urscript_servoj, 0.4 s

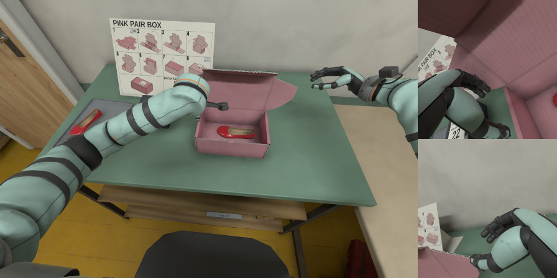R joints 32 52 -8 91 105 -53 55, 585 -257 1077, 15 90 -40, 99 -16 0, 30, tips 13 18 104, 18 60 105, 3 61 105. L joints 54 29 -44 109 60 -127 116, 525 90 991, 14 1 -99, -96 -23 -14, 60, tips 12 -3 104, 18 -76 105, 4 -75 105. Torso joints 289. Base. Head 6 50. Camera 111 7 1408, 58 6 -81, 10 -100 -1
servoj([0.5538, 0.9002, -0.1404, 1.5884, 1.8263, -0.9301, 0.9528]) # right
rq_move(161) # right
set_thumb([0.013, 0.018, 0.104]) # right
set_index([0.018, 0.060, 0.105]) # right
set_middle([0.003, 0.061, 0.105]) # right
servoj([0.9397, 0.5093, -0.7683, 1.8974, 1.0519, -2.2222, 2.0307]) # left
rq_move(66) # left
set_thumb([0.012, -0.003, 0.104]) # left
set_index([0.018, -0.076, 0.105]) # left
set_middle([0.004, -0.075, 0.105]) # left
set_torso([0.289])
set_base([0.000, 0.000, 0.0000])
set_head([0.0987, 0.8660])

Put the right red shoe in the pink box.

servoj([0.5551, 0.9026, -0.1400, 1.5903, 1.8259, -0.9305, 0.9561]) # right
set_middle([0.003, 0.060, 0.105]) # right
servoj([0.8005, 0.7192, -0.5981, 1.9899, 1.1541, -2.2947, 2.1023]) # left
set_thumb([0.012, -0.003, 0.105]) # left
set_middle([0.004, -0.076, 0.105]) # left
set_torso([0.288])
set_base([0.000, 0.000, 0.0002])
